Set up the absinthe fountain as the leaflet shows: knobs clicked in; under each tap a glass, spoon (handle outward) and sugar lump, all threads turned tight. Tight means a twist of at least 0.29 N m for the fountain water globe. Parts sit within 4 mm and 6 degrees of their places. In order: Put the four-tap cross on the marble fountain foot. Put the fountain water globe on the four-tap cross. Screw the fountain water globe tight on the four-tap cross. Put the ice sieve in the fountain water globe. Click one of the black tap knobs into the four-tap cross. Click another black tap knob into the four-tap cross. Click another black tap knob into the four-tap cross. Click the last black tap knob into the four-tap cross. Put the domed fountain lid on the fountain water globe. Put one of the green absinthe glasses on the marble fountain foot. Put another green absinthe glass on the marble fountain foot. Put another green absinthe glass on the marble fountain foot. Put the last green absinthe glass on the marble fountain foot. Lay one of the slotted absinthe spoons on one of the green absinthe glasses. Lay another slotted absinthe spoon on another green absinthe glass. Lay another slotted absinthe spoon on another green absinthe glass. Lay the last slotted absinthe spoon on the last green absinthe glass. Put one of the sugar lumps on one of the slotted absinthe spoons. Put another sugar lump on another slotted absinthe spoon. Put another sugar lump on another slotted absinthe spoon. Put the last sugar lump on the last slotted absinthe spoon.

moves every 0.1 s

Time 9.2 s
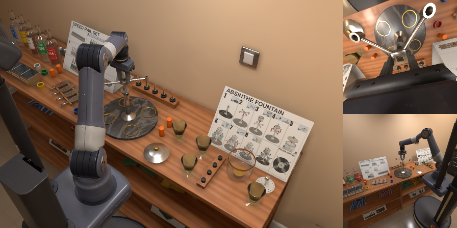C545 R444758564500600500416500554038e435669486

R499502499
hold
hold
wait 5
R501498498
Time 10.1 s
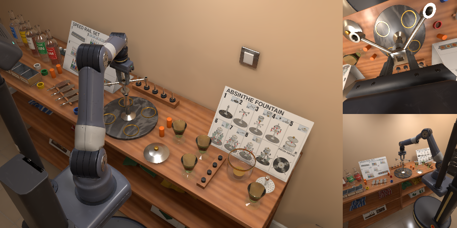C545 R444759564500600500416500554038e435669486

hold
hold
hold
R501499497500499500500
R502500496
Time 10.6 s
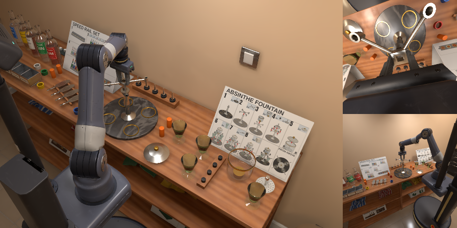C545 R444760563500600500416500554038e435669486

R502502496
R501503497
R500503498
R500503498
